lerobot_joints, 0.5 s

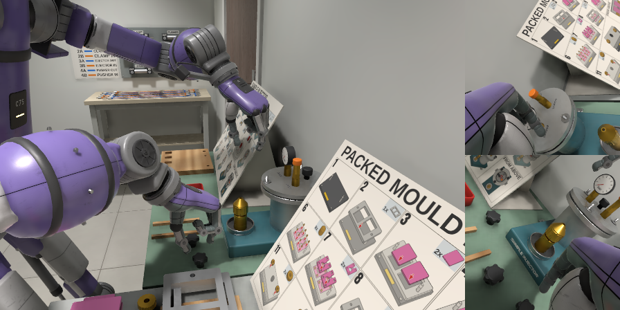R joints 51 54 -66 120 28 -53 34, 411 -131 58, 6 -5 -100, 82 57 2, 20, tips 15 22 124, 15 71 126, 7 44 74, -10 40 66. L joints 81 31 -69 108 43 -75 34, 508 19 202, 8 10 -99, -82 57 -1, 25, tips 15 -18 124, 15 -73 125, 6 -44 74, -10 -40 66. Torso joints 492. Base. Camera 474 -617 423, 0 93 -37, 100 0 0
{"right_j1.pos": 51.2, "right_j2.pos": 54.2, "right_j3.pos": -66.2, "right_j4.pos": 119.8, "right_j5.pos": 27.5, "right_j6.pos": -52.8, "right_j7.pos": 33.8, "right_grip.pos": 21, "right_thumb_x.pos": 15.2, "right_thumb_y.pos": 22.5, "right_thumb_z.pos": 124.2, "right_index_x.pos": 15.0, "right_index_y.pos": 71.1, "right_index_z.pos": 125.8, "right_middle_x.pos": 6.6, "right_middle_y.pos": 43.8, "right_middle_z.pos": 74.2, "right_ring_x.pos": -9.8, "right_ring_y.pos": 40.1, "right_ring_z.pos": 66.1, "left_j1.pos": 80.7, "left_j2.pos": 30.9, "left_j3.pos": -69.1, "left_j4.pos": 107.9, "left_j5.pos": 43.1, "left_j6.pos": -75.1, "left_j7.pos": 33.7, "left_grip.pos": 26, "left_thumb_x.pos": 15.0, "left_thumb_y.pos": -18.1, "left_thumb_z.pos": 124.1, "left_index_x.pos": 15.3, "left_index_y.pos": -72.7, "left_index_z.pos": 125.2, "left_middle_x.pos": 6.3, "left_middle_y.pos": -43.6, "left_middle_z.pos": 73.7, "left_ring_x.pos": -9.8, "left_ring_y.pos": -40.3, "left_ring_z.pos": 66.1, "t1.pos": 491.7, "forward.pos": 0.0, "left.pos": 0.0, "turn_left.pos": 0.0}

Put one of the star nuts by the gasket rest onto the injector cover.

{"right_j1.pos": 51.3, "right_j2.pos": 54.2, "right_j3.pos": -66.1, "right_j4.pos": 119.9, "right_j5.pos": 27.5, "right_j6.pos": -52.9, "right_j7.pos": 33.8, "right_grip.pos": 21, "right_thumb_x.pos": 15.3, "right_thumb_y.pos": 22.4, "right_thumb_z.pos": 124.3, "right_index_x.pos": 14.8, "right_index_y.pos": 71.0, "right_index_z.pos": 125.8, "right_middle_x.pos": 6.5, "right_middle_y.pos": 43.9, "right_middle_z.pos": 74.4, "right_ring_x.pos": -9.8, "right_ring_y.pos": 40.6, "right_ring_z.pos": 66.0, "left_j1.pos": 68.3, "left_j2.pos": 31.5, "left_j3.pos": -75.9, "left_j4.pos": 116.5, "left_j5.pos": 22.0, "left_j6.pos": -86.2, "left_j7.pos": 59.2, "left_grip.pos": 22, "left_thumb_x.pos": 14.5, "left_thumb_y.pos": -21.6, "left_thumb_z.pos": 124.7, "left_index_x.pos": 15.3, "left_index_y.pos": -71.7, "left_index_z.pos": 125.2, "left_middle_x.pos": 6.3, "left_middle_y.pos": -43.6, "left_middle_z.pos": 74.7, "left_ring_x.pos": -10.8, "left_ring_y.pos": -40.3, "left_ring_z.pos": 66.1, "t1.pos": 491.2, "forward.pos": 0.1, "left.pos": 0.1, "turn_left.pos": 0.0}
